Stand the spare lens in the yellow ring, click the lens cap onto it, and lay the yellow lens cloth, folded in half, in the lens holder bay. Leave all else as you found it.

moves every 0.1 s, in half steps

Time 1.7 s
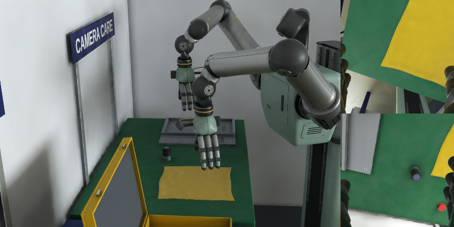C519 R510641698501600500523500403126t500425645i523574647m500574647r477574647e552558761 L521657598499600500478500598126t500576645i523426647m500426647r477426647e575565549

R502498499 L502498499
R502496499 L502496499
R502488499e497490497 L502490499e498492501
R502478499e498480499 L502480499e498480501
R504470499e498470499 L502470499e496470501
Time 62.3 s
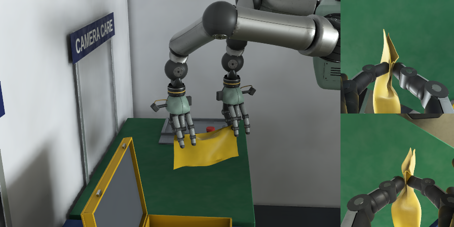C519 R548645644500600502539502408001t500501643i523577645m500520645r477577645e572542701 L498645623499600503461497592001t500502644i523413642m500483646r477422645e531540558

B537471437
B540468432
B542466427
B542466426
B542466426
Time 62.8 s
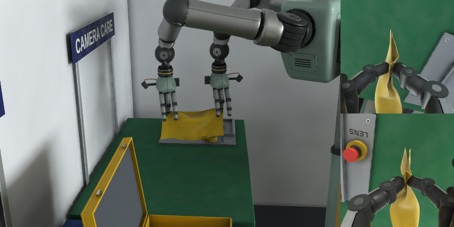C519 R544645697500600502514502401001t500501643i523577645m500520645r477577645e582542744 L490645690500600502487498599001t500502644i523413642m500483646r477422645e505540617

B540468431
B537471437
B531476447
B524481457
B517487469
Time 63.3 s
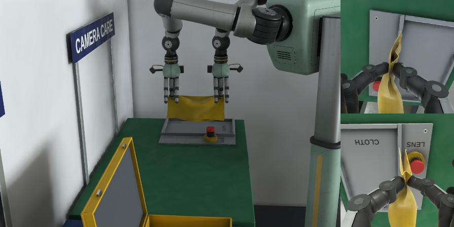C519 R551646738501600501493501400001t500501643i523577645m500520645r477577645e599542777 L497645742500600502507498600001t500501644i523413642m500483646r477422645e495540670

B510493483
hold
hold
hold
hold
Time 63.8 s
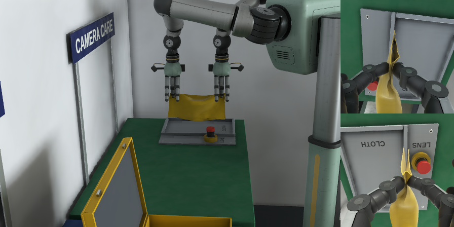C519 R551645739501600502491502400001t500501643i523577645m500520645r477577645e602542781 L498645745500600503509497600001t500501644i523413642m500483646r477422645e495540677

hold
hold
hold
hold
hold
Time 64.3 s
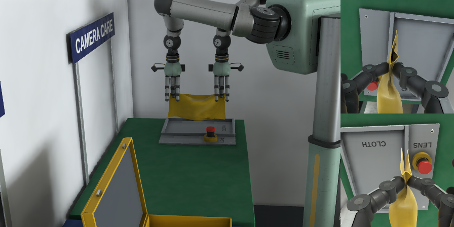C519 R552645740501600502491502400001t500501643i523577645m500520645r477577645e602542781 L498645746500600502509498600001t500501644i523413642m500483646r477422645e495540677

hold
hold
hold
L504498501
hold
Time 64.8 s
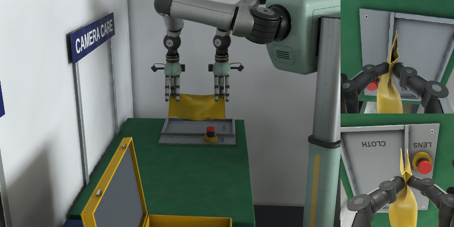C519 R552645740501600502491502400001t500501643i523577645m500520645r477577645e602542781 L498645746500600502509498600001t500501644i523413642m500483646r477422645e495540677

hold
hold
hold
R504524501 L504522501
R504550501 L504548501
R502570500 L504570501
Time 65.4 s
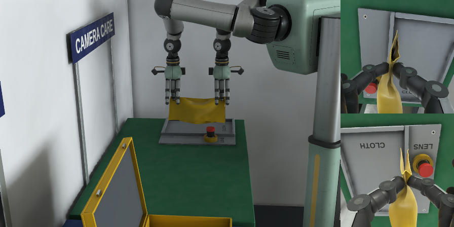C519 R552651740501600502491502400001t500501643i523577645m500520645r477577645e601546781 L498651746500600502509498600001t500501644i523413642m500483646r477422645e495543679

R502578502500502502500 L501578504500502500500
R505572515 L505572515
R509558532 L507558530
R511546543 L511546541
R510540546 L512538547
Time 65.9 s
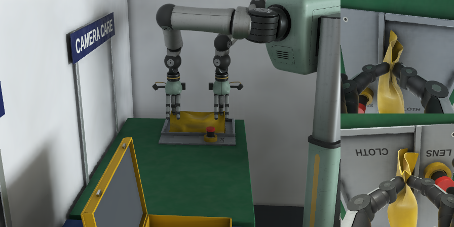C519 R552669746500600502490502401001t500501643i523577645m500520645r477577645e601557783 L499669752501600502510498599001t500501644i523413642m500483646r477422645e497555689

R510536548 L510536546
R510538548 L508538546
R508536546502500500500e508516510 L506536546
R508538546e507518507 L508536548
R508536548e508522510 L508536546
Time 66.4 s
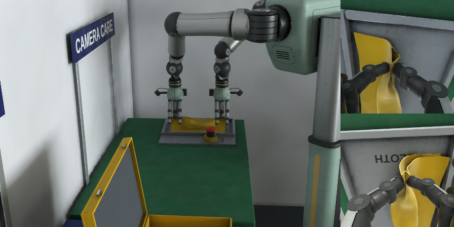C519 R554680759500600502490502401001t500501643i523577645m500520645r477577645e604563787 L500680765501600502510498600001t500501644i523413642m500483646r477422645e505564702

R510536546500500500500e510522510 L510536546e541550546
R511534543 L510534544
R507528540 L508528538
R507520532 L505518531
R506514523 L506512523
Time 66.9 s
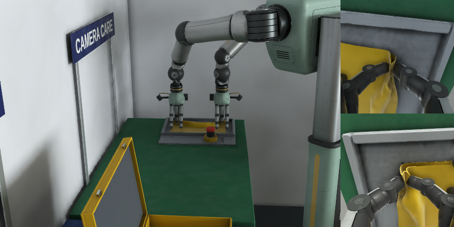C519 R555689771500600502490502400001t500501643i523577645m500520645r477577645e607567789 L502689776501600502510498600001t500501644i523413642m500483646r477422645e515574713

R504506511 L504506511502500502500
hold
hold
hold
R502498500
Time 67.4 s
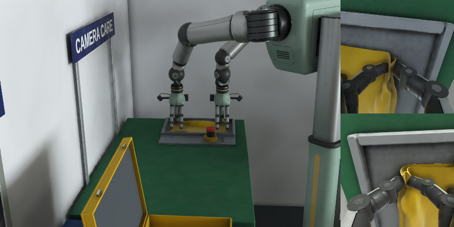C519 R556690772500600502490502401001t500501643i523577645m500520645r477577645e608568790 L502690778500600502510498599001t500501644i523413642m500483646r477422645e517576715

hold
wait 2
L503498496
hold
hold
R503494505t500503499i500501500r500501500 L503494505i500497498
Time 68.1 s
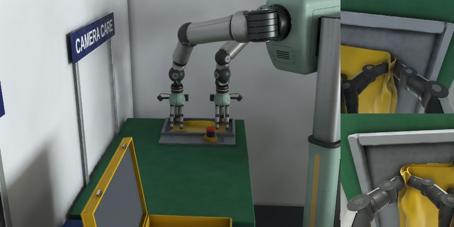C519 R556690772500600502490502401001t500501643i523577645m500520645r477577645e608568790 L502690778500600502510498599001t500501644i523413642m500483646r477422645e516576715

R504490511t500494501i500507497m500498499r500507497 L504490511t500504500i500496497m500503499r500494497
R503488515t500477503i500514493m500506501r500514492 L506488513t500520502i500493495m500492501r500486492
R503486515t500471502i500517490m500512501r500518489 L506484513t500531501i500488491m500485501r500481489
R504470513t500470501i500513491m500513502r500516489 L504468511m500484501r500483489
R503452507t500478500i500513490r500514490 L503450507t500521499i500490492r500487490
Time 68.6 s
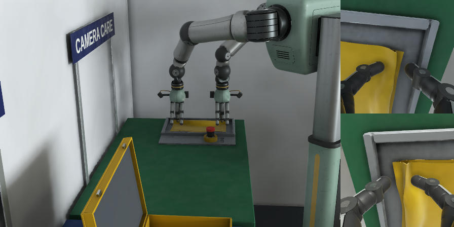C519 R556686776500600502490502400033t500478645i523593636m500528646r477594636e610565792 L503685782500600502510498599034t500524646i523406637m500472646r477404635e518574717

R503436496r500508494 L501436494t500511499
R502426486m500502500r500505496e505448505 L499424484
R498420475i500503498e500446498 L499418473
R498420467e501448496 L500420467
R497428469 L499428469
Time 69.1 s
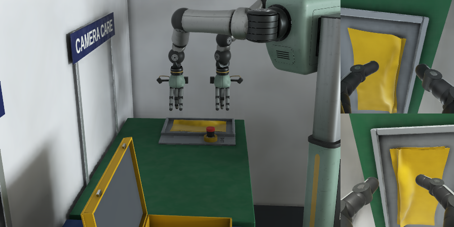C519 R556666772500600502490502400050t500465645i523603629m500533647r477602629e612551793 L502666778500600503510497599049t500534645i523404635m500467646r477402633e509559709

R498442475 L499442473
R499458482 L500456480
R500470488 L500470486
R501484494 L501484494
L503494496
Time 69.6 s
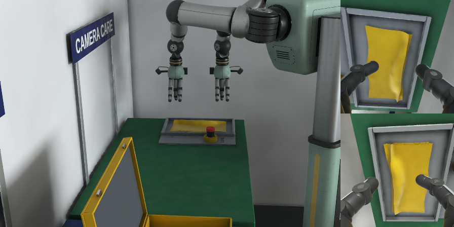C519 R555655767500600502490502400050t500465645i523603629m500533647r477602629e612545792 L501655773500600503510497599050t500535645i523404635m500467646r477402633e505552703

hold
R502498498
hold
hold
hold
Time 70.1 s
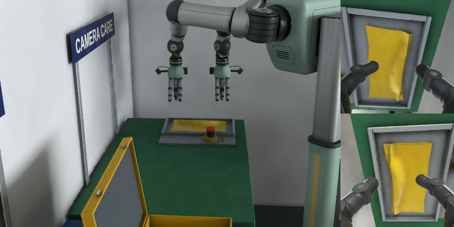C519 R555655767500600502490502400050t500465645i523603629m500533647r477602629e612544792 L501655773500600502510498599050t500535645i523404635m500467646r477402633e505552703

hold
R502498498
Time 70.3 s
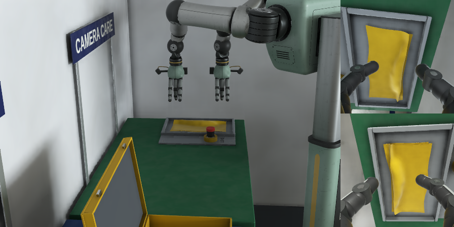C519 R555655767500600502490502400050t500465645i523603629m500533647r477602629e612544792 L501655773500600502510498599050t500535645i523404635m500467646r477402633e505552703

hold
hold
hold
hold
hold
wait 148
done
